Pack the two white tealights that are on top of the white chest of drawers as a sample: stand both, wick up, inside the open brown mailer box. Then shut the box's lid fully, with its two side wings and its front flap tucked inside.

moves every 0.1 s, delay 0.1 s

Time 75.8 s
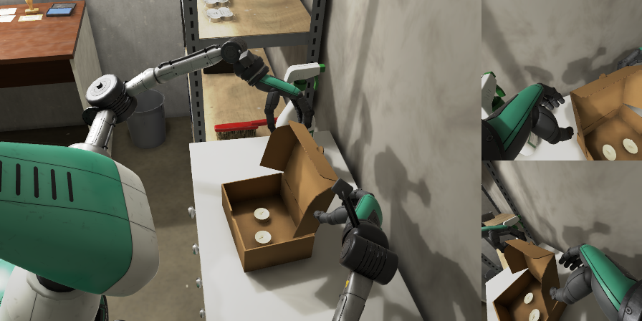C541 R540653396456561566582497558052t515514624i521580625m504580625r488581622l472583609e501667286 L526651453512586450401508491052t515487624i521419626m504420625r488419622l472417610e419648480

R496499513 L504499486
R496499512 L503500488
R496499510 L502500489
R496500508501500499500 L501500490500501499500t502499500
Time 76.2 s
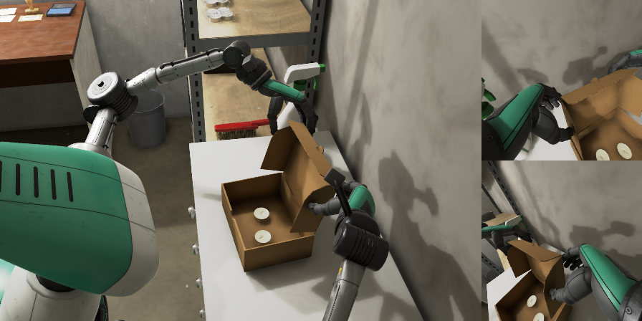C541 R539653401456561566582497558053t515513624i521580625m504580625r488581622l472583609e502666290 L527651447512586450401508491052t514487624i521419626m504420625r488419622l472417610e420647479

R495501506501500498500 L498501492500501498500
R493502503501500497500 L496502494500500498500
R491502500501500496500 L492503496500499497500
R489504497502500494500 L490504497501500496500
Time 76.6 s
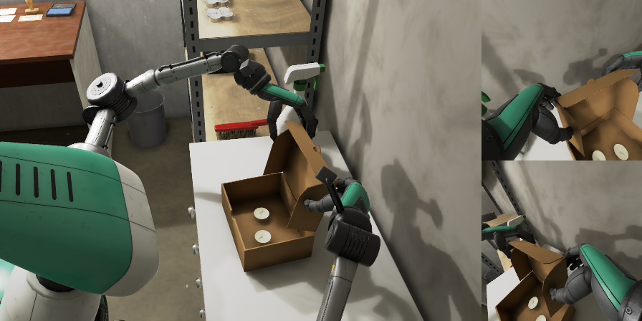C541 R537654403458561567581493558052t515513624i521580625m504580625r488581622l472583609e502667290 L526652444513586450401510491052t515486624i521419626m504420625r488419622l472417610e419647479

R487506496502500492500 L487506496502500495500
R485507496503500491500 L486507495502500494500
R485507496503500490500 L485509495502500494500
R485508496503500490500 L485509496502500494500
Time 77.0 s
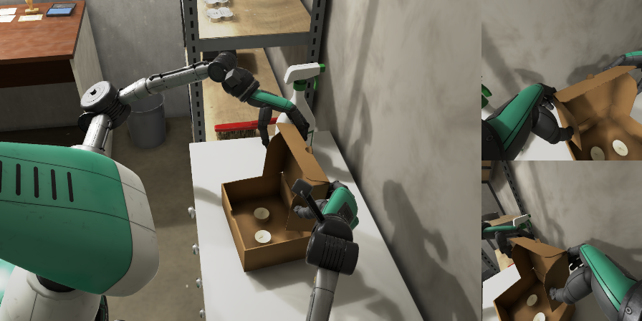C541 R532656402465564569580482557052t515513624i521581625m504580625r488581622l472583609e501670285 L522654443520585452402518491052t515486624i521419626m504420625r488419622l472417610e414654481

R486508496503500490500 L487510496502500494500
R487509496503500490500 L488510496501500493500t500501500
R488510496503500490500 L488510496501500494500
R488509497502500490500 L489510497502500494500
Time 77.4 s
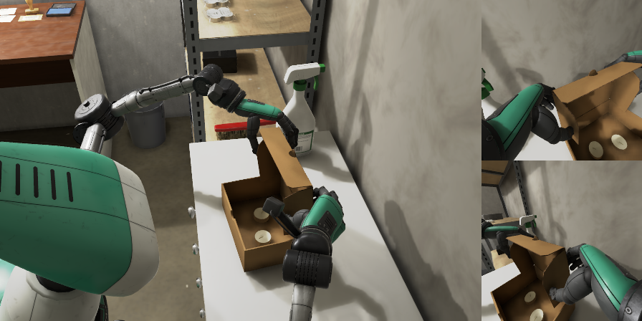C541 R526660400474565571577469556052t515513624i521581625m504580625r488581622l472583609e499673279 L517659442528584454404527491052t515487624i521419626m504420625r488419622l472417610e408664482

R489509497502500490500 L490510497502500494500
R490509497503500490500 L490510497502501494500
R490510497503499490500 L491510497502501494500
R491510497503499490500 L492511498502500493500
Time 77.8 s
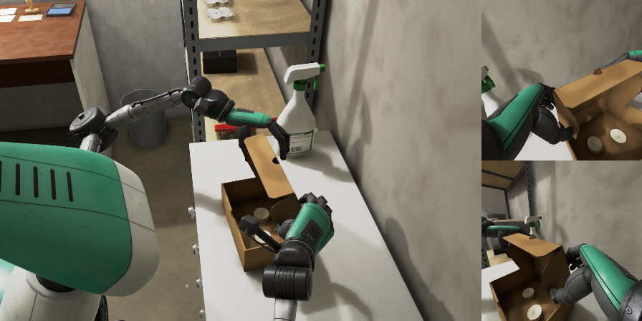C541 R523664399484565574572456554052t515513624i521581625m504580625r488581622l472583609e497677274 L513663441535583456407535493052t515487624i521419626m504420625r488419622l472417610e402673481

R492511498503500490500 L492512498502500493500
R493511498503500491500 L493511498502500494500t500499500
R494509499502500492500 L495509498501500496500
R495506499501500494500 L497507499501500496500
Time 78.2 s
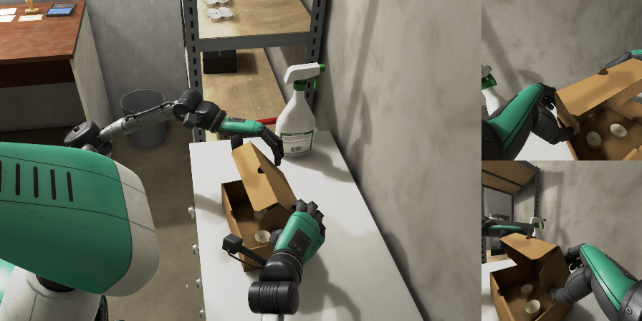C541 R520668398492564576565445553052t515513624i521581625m504580625r488581622l472583609e494681270 L510667440542580458410544494052t515487624i521419626m504420625r488419622l472417610e397682478

R497503499501500497500 L498504499
hold
R500500500
hold
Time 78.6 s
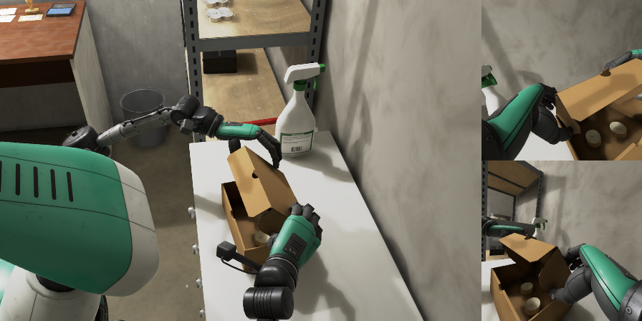C541 R519669398495564577562442552052t515513624i521581625m504580625r488581622l472583609e493683269 L510669440544579458412546494052t515487624i521419626m504420625r488419622l472417610e395685477

hold
R502495493 L502497509
R504491485 L503496517501501501500
R504485482498501500500 L505498517503504502500
R501482483496502500500 L507502511505506502500
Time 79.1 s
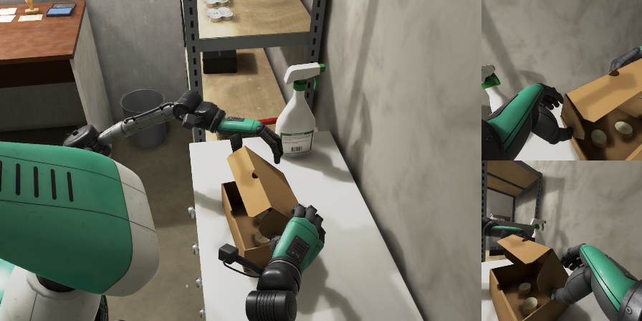C541 R520667394495564577562442552052t515513624i521581625m504580625r488581622l472583609e493682267 L511668444543580459411546495052t515487624i521419626m504420625r488419622l472417610e396685477

R497472485494503499500 L508505506506507502500
R493464487491504499500e504468497 L508507504506508503500
R486455492488507500500e508458506 L508508503507509504500
R481453498487509500500t500503500i500497500m500497500r500497500l500498500e510453517 L509509502508510504500
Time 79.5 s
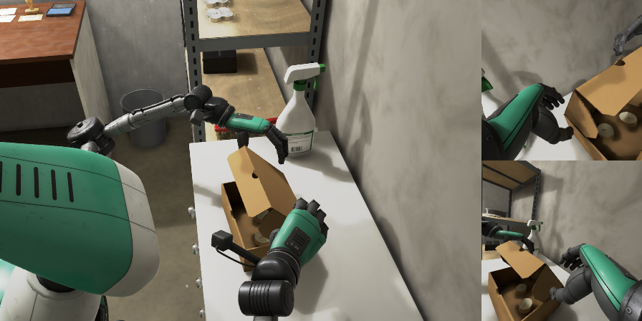C541 R519656388499571570565447555052t515513624i521581625m504580625r488581622l472583609e493673264 L514670447536585461410542509052t515487624i521419626m504420625r488419622l472417610e400680479

R475459513487511499500t500505500i500495500m500495500r500495500l500496500 L510509502508510503500
R473470528487512499500t500502500i500499500m500499500l500495500 L510510502508510503500
R473483542487512499500t500507500i500497500m500499500l500497500 L510510502508510504500
R477493549487513499500t500500499i500499500 L509510502508510504500
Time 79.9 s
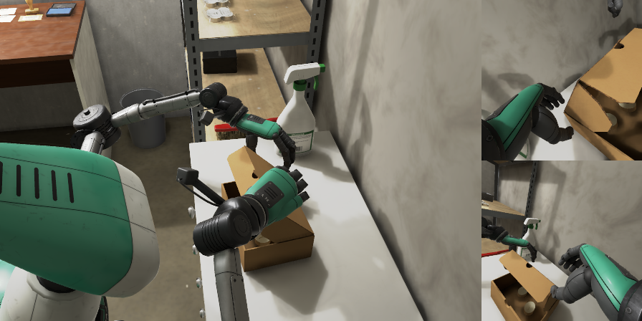C541 R509642395509583555573457553046t515517624i521577625m504577625r488576622l472578609e497654276 L517674447526591467410536526052t515487624i521419626m504420625r488419622l472417610e405671481

R481501551487513499500t500504500i500497500m500498500 L509509502508510504500
R483504550488512499500t500499500i500499500 L509509501508509503500
R486507546489511498500 L509509501508509503500
R488508540491510498500 L508510501508510504500
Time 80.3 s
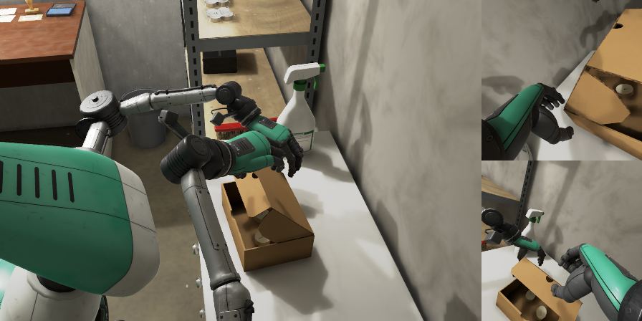C541 R502642414518591537581465547041t515519624i521575625m504576625r488576622l472578609e497637303 L521678448518595474413527542052t515487624i521419626m504420625r488419622l472417610e411661482

R492509532493508498500e480480539 L506510500507510504500
R496508523495506499500e482482525 L502509497507509503500
R498504512498503499500e489489513 L495507494
R499501504e496496504 L490505493502502501500
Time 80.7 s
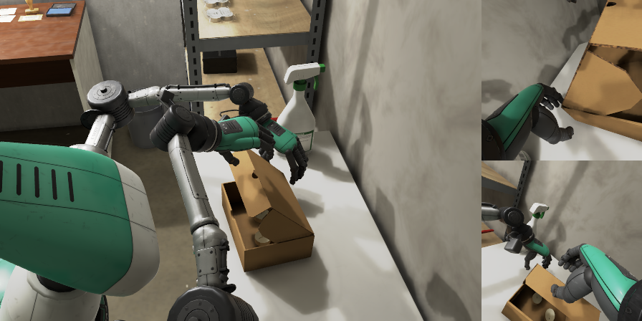C541 R500646426523594526585468541042t515519624i521575625m504576625r488576622l472578609e489629320 L523683448510598482419518555052t515487624i521419626m504420625r488419622l472417610e417653481

R500500500 L492503495
hold
hold
hold
R503505501e499497498
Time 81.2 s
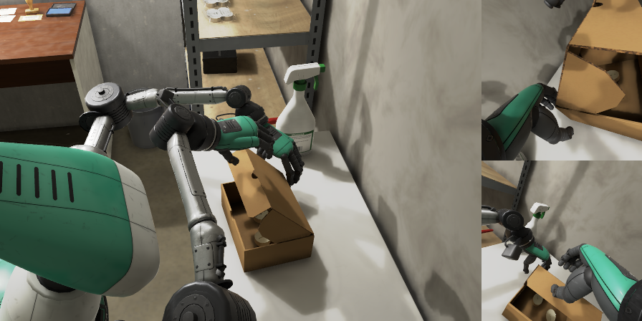C541 R500646426523594526585467541042t515519624i521575625m504576625r488576622l472578609e488628321 L520684447509598483419517556052t515487624i521419626m504420625r488419622l472417610e415655481

R506511501e497493496
R505515501500501500500e495490495
R502516500e495491497
R499515500e495491496
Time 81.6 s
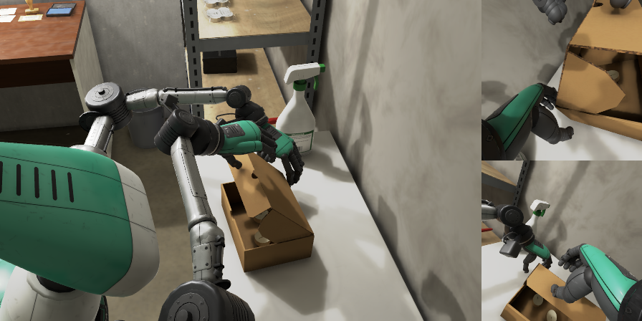C541 R502650427523594526585467541042t515519624i521575625m504576625r488576622l472578609e487626320 L520684447509598483419517556052t515487624i521419626m504420625r488419622l472417610e416655481

R498517499e498496498 L499500499
R498517499e501501500 Li500501499
R498518499e503504500 Li500502499
R498517499t500503500e503504500
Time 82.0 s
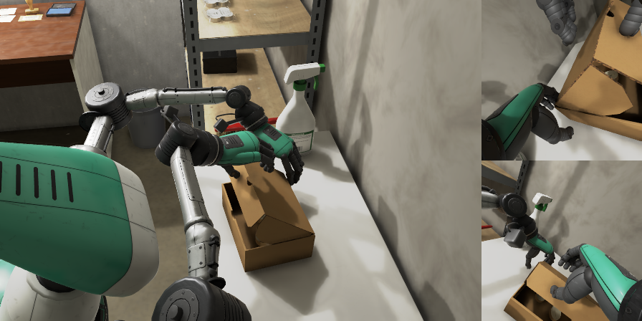C541 R501657426523594526586468540044t515516624i521575625m504576625r488576622l472578609e486624319 L520684447509598483419517555052t515487624i520419626m504420625r488419622l472417610e415655481

R498517499 Li501502500
R499516500t500505500
R498515500
R499510500t500506500 Li501503500
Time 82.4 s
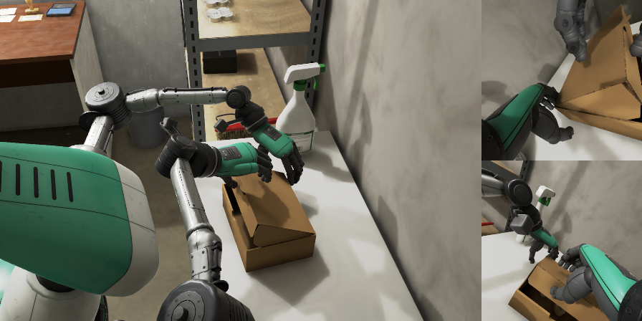C541 R500663426523594526586468540045t515515625i521575625m504576625r488576622l472578609e487625319 L520684447509598483419517555052t515487624i520419625m504420625r488419622l472417610e415655481

Rt500507500
Li502503500
R501500500t500507499 Li502504500
Rt500507499
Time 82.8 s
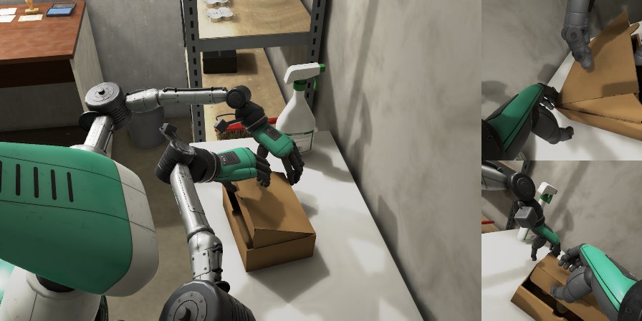C541 R499666426523594526586468541044t515516625i521575625m504576625r488576622l472578609e487626319 L520684447509598483418517555052t515487624i521419625m504420625r488419622l472417610e415655481

Rt500507499
hold
hold
R500503500t500506499
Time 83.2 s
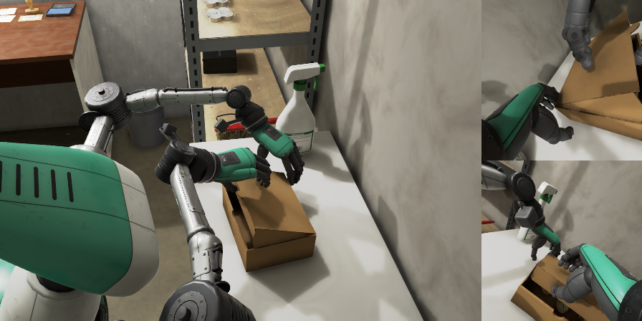C541 R499666426523594526586468541042t515518624i521575625m504576625r488576622l472578609e488626319 L520684447509598483418517555052t515487624i521419625m504420625r488419622l472417610e415655481

R499507500 Li501504500
R499510499
R499511499 Li501505500
R499511500t501506500
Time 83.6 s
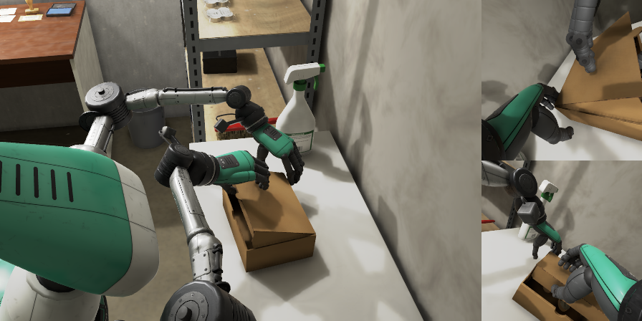C541 R499668426523594526586468541042t515518624i521575625m504576625r488576622l472578609e488627319 L520684447509598483418517555052t515487624i521419625m504420625r488419622l472417610e415655481

R499510500500500500500t501503500i500503500m500502500r500502500l500502500
R499507500498500502500
R499503500496501505500t501502500m500502500r500502500l500502500
R498501500495501506500t501500500i500503500m500503500r500503500l500503500
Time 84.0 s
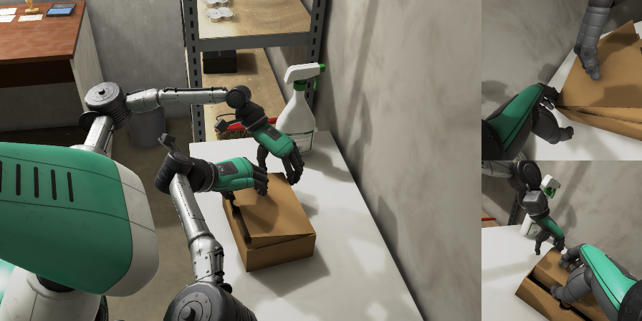C541 R498672425522594525586469541044t515518624i521577625m504577625r488577622l472580609e488628320 L520684447509598483418517555051t515487624i521420625m504420625r488419622l472417610e415655481

R497500499495501506500i500502500m500502500r500502500l500502500
R496500499495500506500t500496500i500504500m500505500r500505500l500505500 Li500501500
R496500499494500507500t500498500i500501500m500502500r500501500l500501500
R496501499494500507500t500493500i500505500m500506500r500505500l500505500
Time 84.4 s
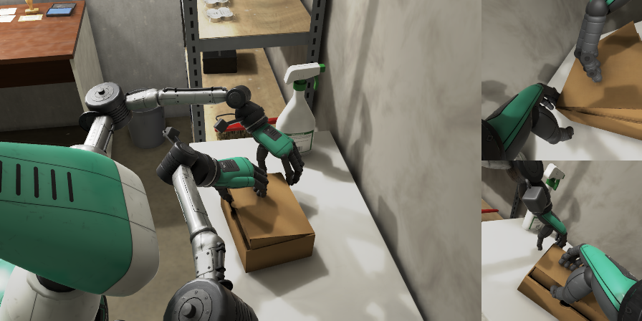C541 R497673425514597518589479542050t516516625i521580625m504581625r488581622l472583609e488628321 L520684447509598483419517555050t515487624i522423625m504420625r488419622l472417610e415655481

R496501499494500507500t500496500i500501500m500502500r500501500l500501500 Li500499500
R496502499495500507500t500492500i500506500m500507500r500506500l501503500 Li499498500
R497502499495500506500m500506500l501502500 Li499497500
R498503500496500505500
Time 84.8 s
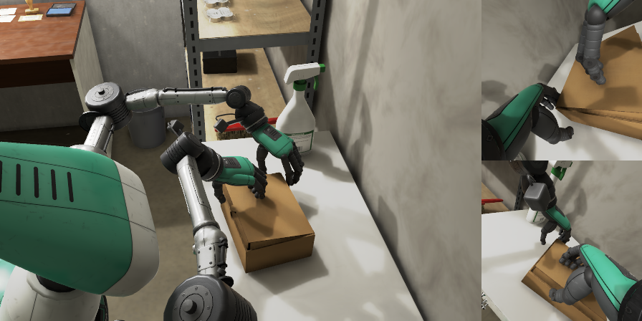C541 R495674424504599510590492543060t515510625i521584625m504586625r487584622l472587610e488630324 L520684447509598483419517556051t515486624i521422625m504420625r488419622l472417610e415655481

R498504500l500502499 Li500499500
R499504500499500502500m500499500
R499504499499500501500
R500503500499500501500m500497501
